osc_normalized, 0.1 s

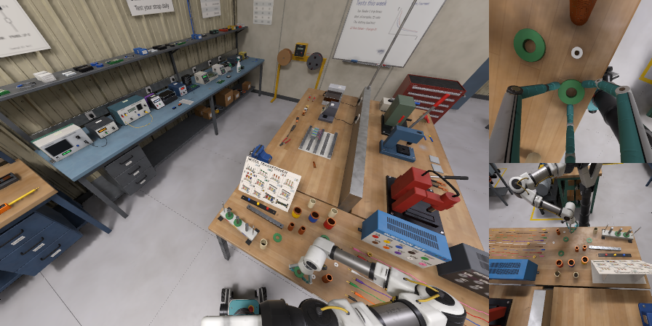R 238 -328 16, 0 0 -100, -77 64 0, 53, tips 0 -31 199, 30 16 199, -30 16 199. Base. Camera 54 -13 1137, 68 -1 -73, -2 -100 -1

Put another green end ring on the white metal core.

[0.051, 0.068, 0.084, 0.000, 0.000, 0.000, 0.56, 0.000, 0.000, 0.000, 0.000, 0.000, 0.000, 0.000, 0.000, 0.000, 0.000, 0.000, 0.000]
